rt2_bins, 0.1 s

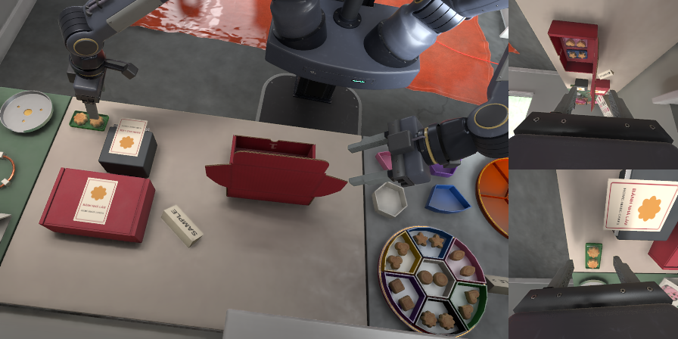R 457 -613 106, 3 -20 -98, 98 19 0, 75. L 580 -5 253, 6 -70 -71, 100 9 0, 60. Base. Camera 896 -189 811, -43 -1 -90, -17 98 7

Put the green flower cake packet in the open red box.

0 129 120 119 128 128 119 82 128 128 128 128 128 128 115 128 128 128
